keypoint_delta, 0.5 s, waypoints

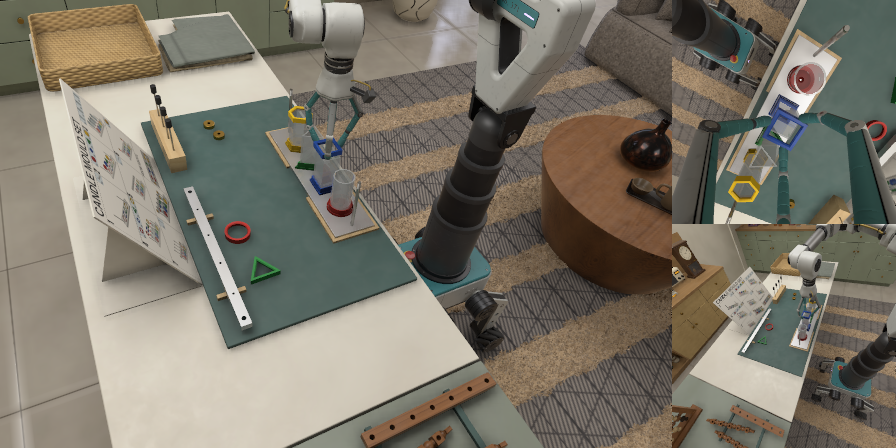R 59 739 937, 0 100 0, -90 0 -43, 50, tips 0 -28 198, 29 16 199, -30 16 199. Base. Camera 1664, 7 73 68, 99 -10 0

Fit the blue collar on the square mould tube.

R504504500486501493513501505t500512497i478491494m522490494 B500500500
